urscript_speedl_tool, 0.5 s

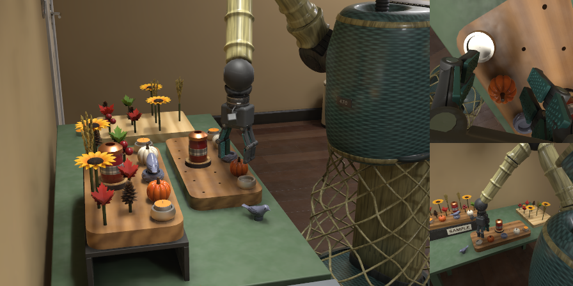R 61 620 1550, -1 100 -2, -86 -1 51, 68. Camera 746, 0 35 94, 100 0 0

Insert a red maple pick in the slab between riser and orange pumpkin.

speedl(in_tool([-0.071, 0.186, -0.129, -0.02, 0.09, 0.33]), a=5)
rq_move(92)
